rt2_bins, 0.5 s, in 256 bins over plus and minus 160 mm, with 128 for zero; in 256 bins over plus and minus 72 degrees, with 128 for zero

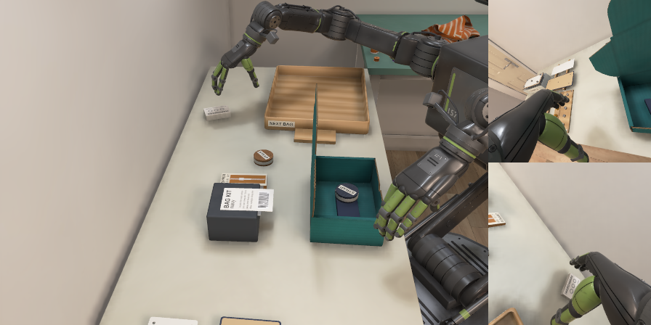R 549 -443 124, -1 1 -100, 99 -12 -1, 96, tips 15 -12 123, 21 105 124, 4 106 126, -12 107 122, -28 105 102. L 510 271 181, 0 0 -100, -100 0 0, 96, tips 15 12 123, 21 -106 124, 4 -106 125, -13 -107 122, -28 -104 102. Base. Camera 996 733 748, -30 -76 -58, -92 39 -4

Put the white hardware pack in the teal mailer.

0 162 74 84 128 127 126 0 128 128 128 128 128 128 128 128 128 128 128 128 128 128 128 128 128 128 128 128 128 0 128 128 128 128 128 128 128 128 128 128 128 128 128 128 128 128 128 128
